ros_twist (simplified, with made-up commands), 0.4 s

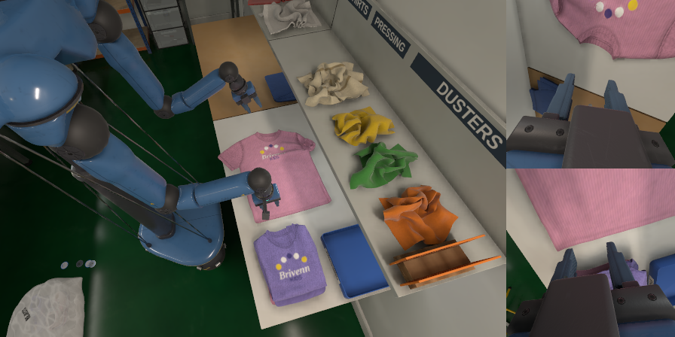R 493 -257 109, 17 0 -98, 98 1 17, 47. L 527 183 199, 42 0 -91, -91 -1 -42, 46. Base. Camera 380 -609 1002, 8 51 -86, 98 -21 -3

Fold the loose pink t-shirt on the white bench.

right_twist: {linear: {x: 0.002, y: -0.001, z: -0.008}, angular: {x: 0.00, y: 0.05, z: 0.00}}
right_gripper: {position: 0.047}
left_twist: {linear: {x: -0.005, y: -0.007, z: -0.031}, angular: {x: 0.00, y: 0.11, z: -0.01}}
left_gripper: {position: 0.046}
cmd_vel: {linear: {x: 0.000, y: 0.000}, angular: {z: 0.000}}
